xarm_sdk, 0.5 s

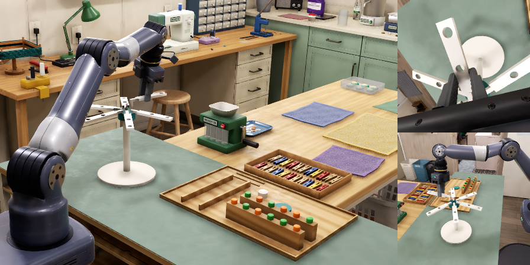R 655 246 273, 2 20 -98, -12 -97 -20, 23. Base. Camera -689 -1161 869, 71 61 -35, 66 -75 4
arm.set_servo_cartesian([654.8, 246.2, 273.0, -168.2, 0.5, -7.1])
arm.set_gripper_position(174)
base.move(0.0, 0.0, 0.0)

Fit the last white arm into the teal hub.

arm.set_servo_cartesian([653.9, 245.2, 271.4, -167.7, 0.3, -6.9])
arm.set_gripper_position(0)
base.move(0.0, -0.1, 0.0)
